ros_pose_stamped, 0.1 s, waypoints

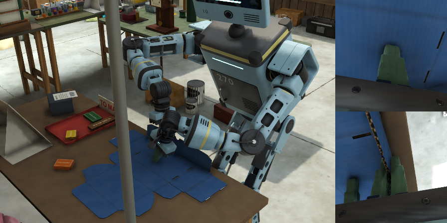R 454 -82 50, 7 15 -99, -100 -2 -7, 3. L 554 -16 16, 10 -34 -93, -4 -94 34, 0. Base. Camera 1366 1024 956, -57 -67 -48, -76 65 -2
right_pose: {position: {x: 0.4537, y: -0.0817, z: 0.0496}, orientation: {x: -0.713, y: 0.696, z: 0.028, w: 0.080}}
right_gripper: {position: 0.0031}
left_pose: {position: {x: 0.5541, y: -0.0160, z: 0.0161}, orientation: {x: 0.983, y: -0.010, z: 0.052, w: 0.174}}
left_gripper: {position: 0.0000}
base: {forward: 0.0000, left: 0.0000, turn_left: 0.000}

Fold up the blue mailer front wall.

right_pose: {position: {x: 0.4534, y: -0.0820, z: 0.0476}, orientation: {x: -0.708, y: 0.701, z: 0.065, w: 0.057}}
right_gripper: {position: 0.0000}
left_pose: {position: {x: 0.5531, y: -0.0073, z: 0.0160}, orientation: {x: 0.984, y: -0.007, z: 0.052, w: 0.169}}
left_gripper: {position: 0.0002}
base: {forward: 0.0001, left: 0.0003, turn_left: -0.001}
